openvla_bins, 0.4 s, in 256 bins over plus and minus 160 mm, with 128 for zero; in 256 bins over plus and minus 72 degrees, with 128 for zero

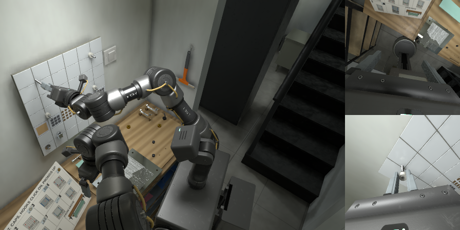R -478 -111 973, -85 -39 36, 37 5 93, 20. L -254 219 867, -12 70 70, 35 -63 69, 110. Base. Camera 1315, 12 -70 -70

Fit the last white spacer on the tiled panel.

121 124 131 128 128 128 26 128 128 128 128 128 128 255 128 128 128
